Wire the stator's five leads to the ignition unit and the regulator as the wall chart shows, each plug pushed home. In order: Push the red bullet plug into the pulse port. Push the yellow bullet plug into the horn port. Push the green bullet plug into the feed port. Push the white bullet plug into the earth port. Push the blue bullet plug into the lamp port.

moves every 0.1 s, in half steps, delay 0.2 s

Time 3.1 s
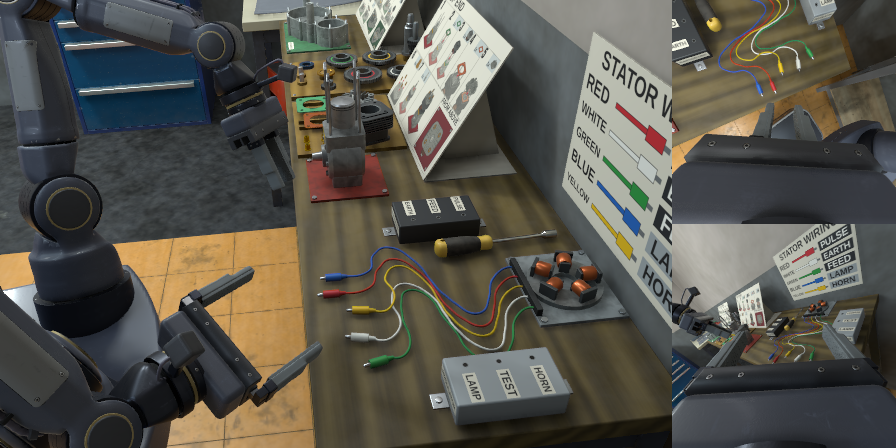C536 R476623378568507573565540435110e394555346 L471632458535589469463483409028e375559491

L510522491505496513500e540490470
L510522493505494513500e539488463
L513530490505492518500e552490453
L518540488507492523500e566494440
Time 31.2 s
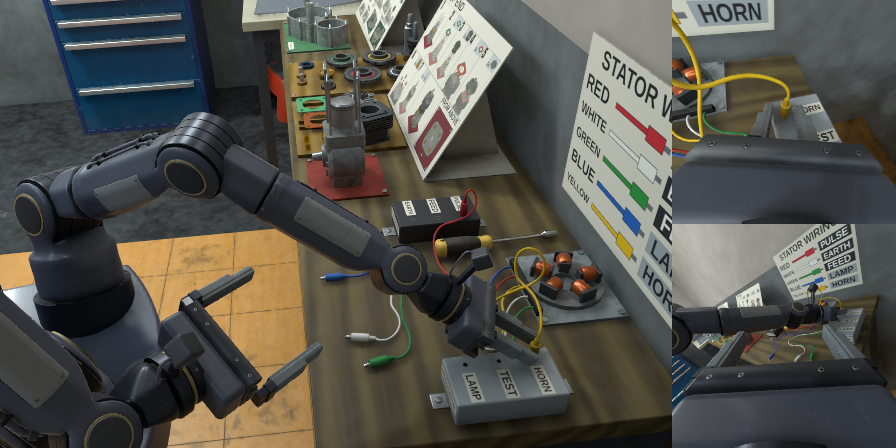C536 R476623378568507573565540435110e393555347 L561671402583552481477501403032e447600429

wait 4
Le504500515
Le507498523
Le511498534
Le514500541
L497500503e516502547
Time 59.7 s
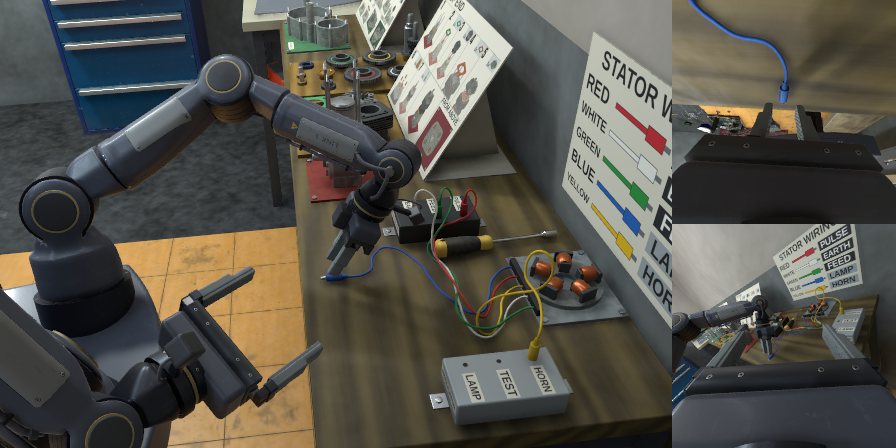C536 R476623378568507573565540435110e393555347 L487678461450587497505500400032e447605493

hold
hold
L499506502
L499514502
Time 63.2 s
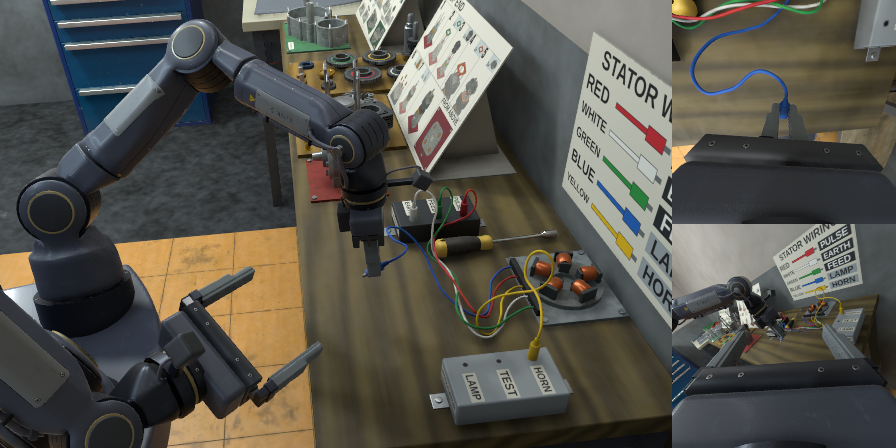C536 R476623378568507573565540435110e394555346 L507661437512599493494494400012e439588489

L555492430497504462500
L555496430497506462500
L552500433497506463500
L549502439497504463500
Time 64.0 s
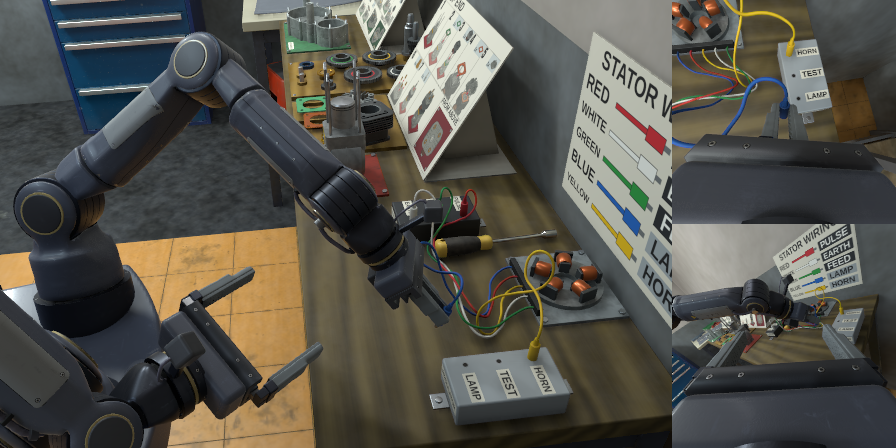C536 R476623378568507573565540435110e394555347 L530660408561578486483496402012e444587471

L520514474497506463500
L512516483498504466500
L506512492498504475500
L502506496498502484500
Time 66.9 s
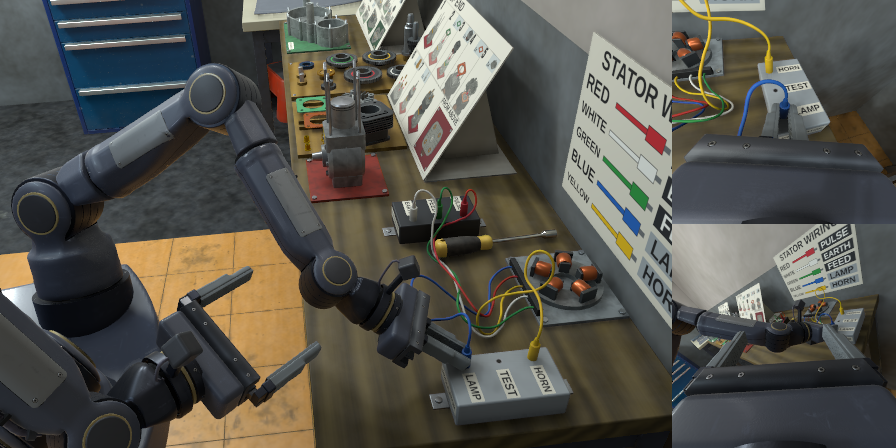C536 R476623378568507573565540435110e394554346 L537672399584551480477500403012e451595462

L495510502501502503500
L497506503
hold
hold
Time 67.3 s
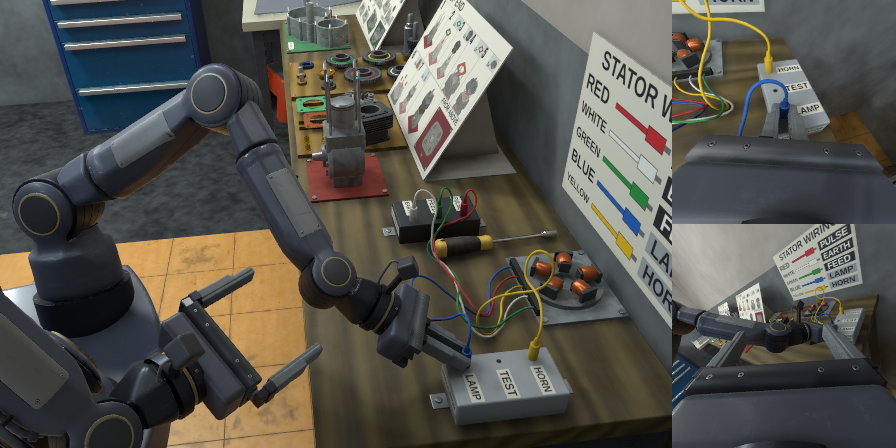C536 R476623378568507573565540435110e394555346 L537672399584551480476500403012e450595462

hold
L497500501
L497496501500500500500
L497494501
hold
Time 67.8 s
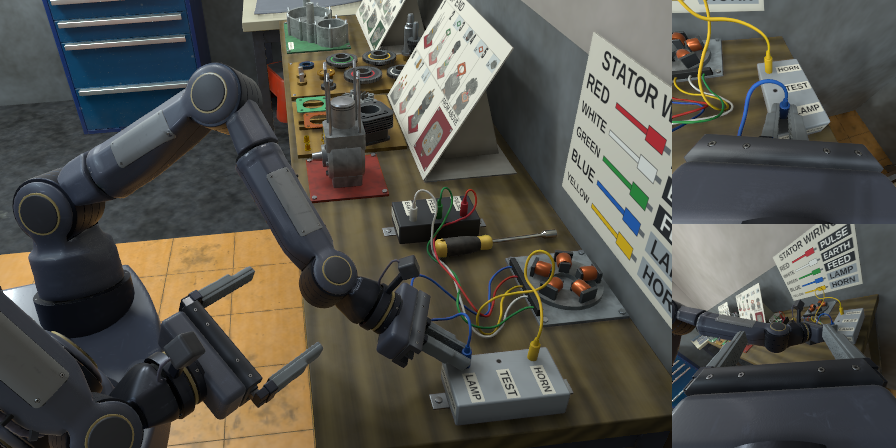C536 R476623378568507573565540435110e394555346 L537672399583551480476500403012e450595462

hold
L497494501501500498520
hold
hold
hold
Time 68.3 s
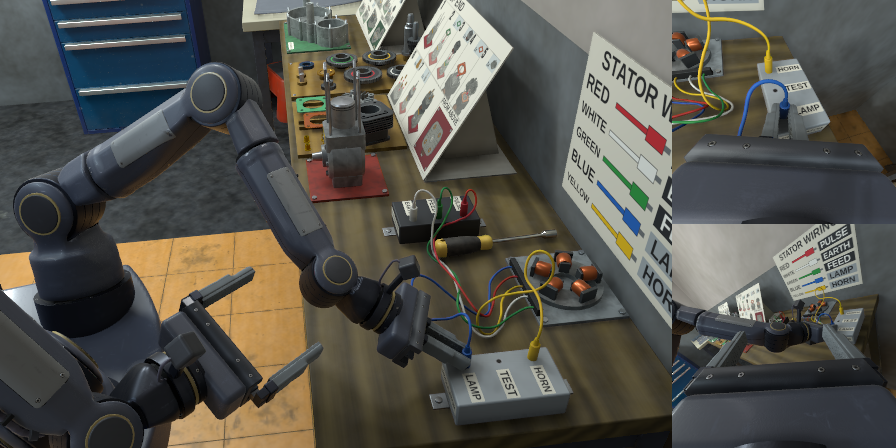C536 R476623378568507573565540435110e393555347 L537672399583551480476500403012e450595462

hold
hold
hold
hold
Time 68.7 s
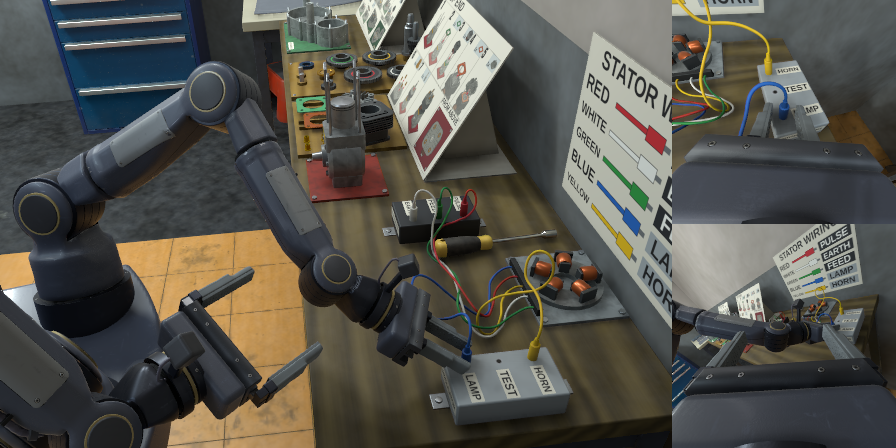C536 R476623378568507573565540435110e393555347 L537671399584551480476500403032e450595462

hold
hold
L482490505
L463476510
L441456513
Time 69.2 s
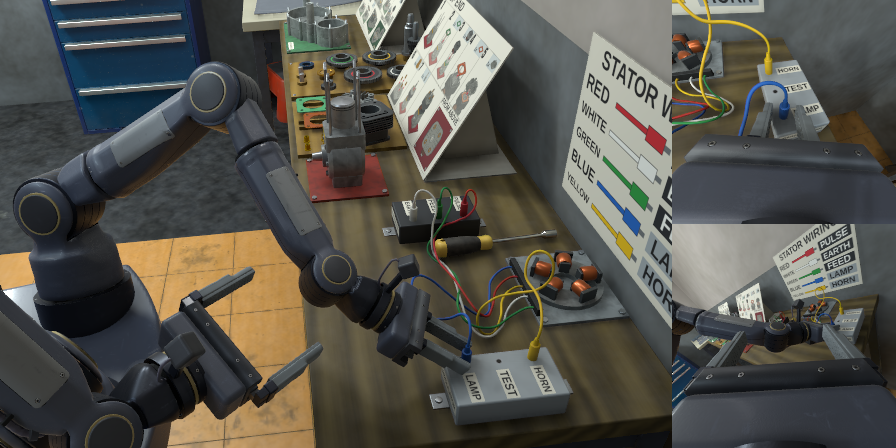C536 R476623378568507573565540435110e394555347 L536671399584551480476500403032e450595462

L429440517
L427428516
L434426514
L454440510
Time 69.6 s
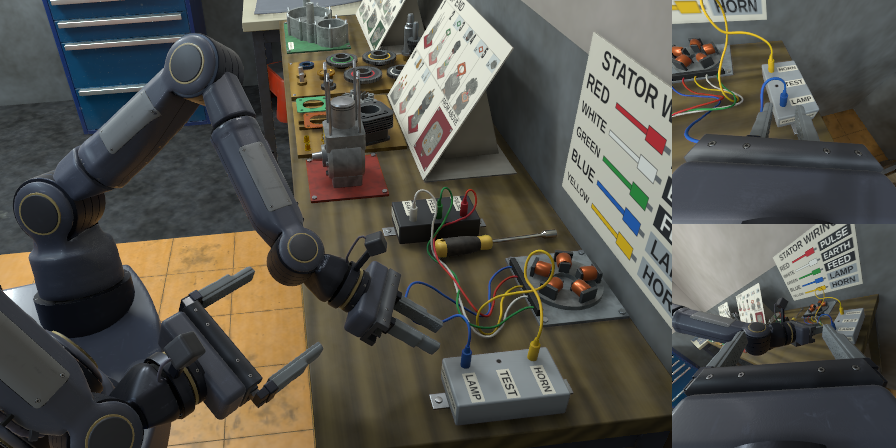C536 R476623378568507573565540435110e394555346 L522659403584551480476500403032e441582468

L473458507
L488480503
hold
hold
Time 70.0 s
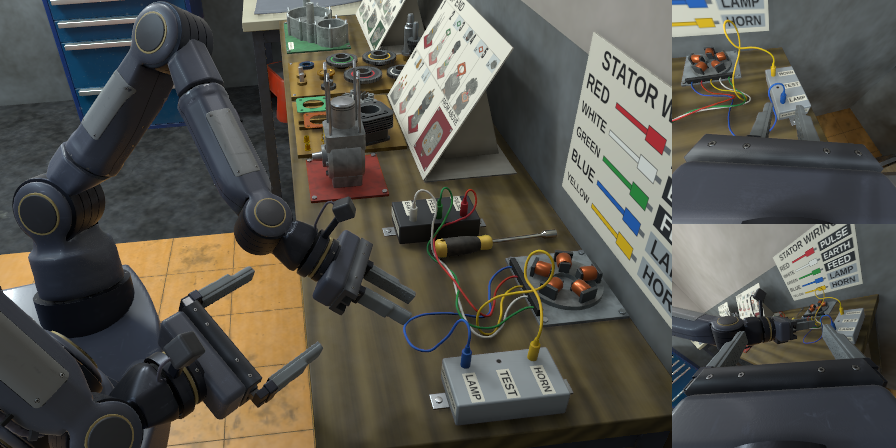C536 R476623378568507573565540435110e394555346 L516650404584551480476500403032e433575470

hold
hold
hold
hold
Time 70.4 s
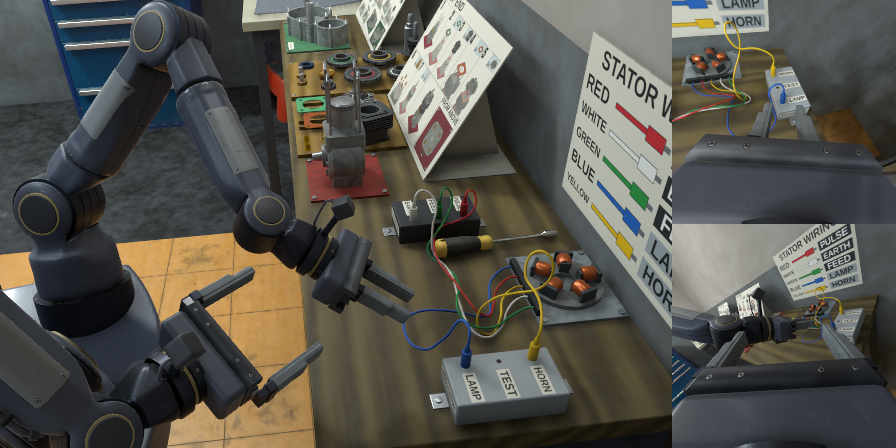C536 R476623378568507573565540435110e394555346 L516650404584551480476500403032e433574471

hold
hold
hold
hold
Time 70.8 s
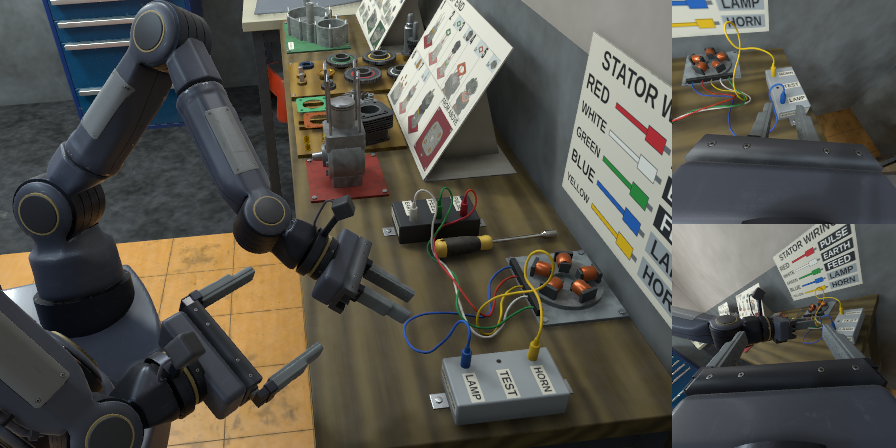C536 R476623378568507573565540435110e394555346 L516650404584551480476500403032e433575471

hold
hold
hold
hold
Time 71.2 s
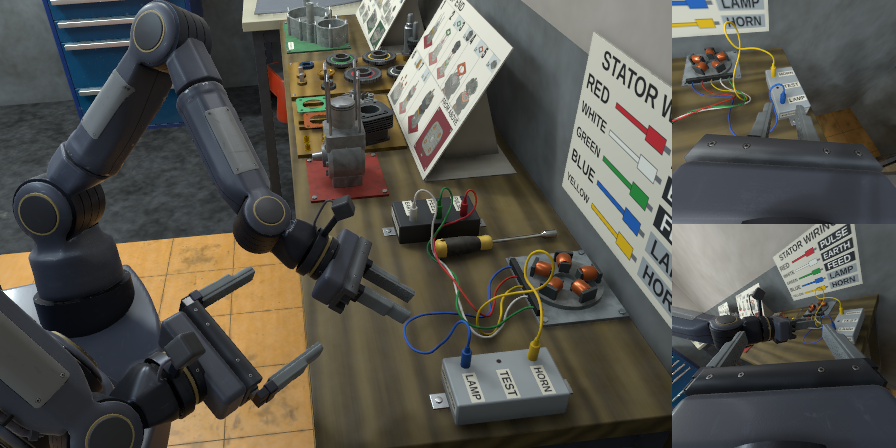C536 R476623378568507573565540435110e394555346 L516650404584551480476500403032e433575471

hold
hold
hold
hold
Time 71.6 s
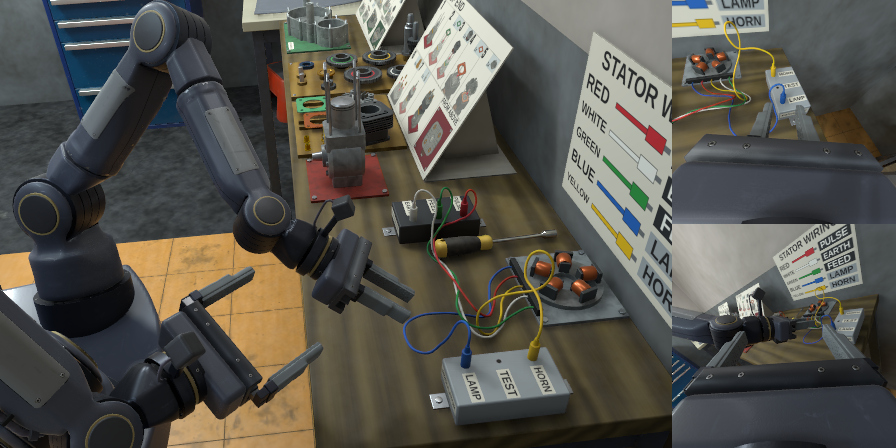C536 R476623378568507573565540435110e394555346 L516650404584551480476500403032e433575471

done
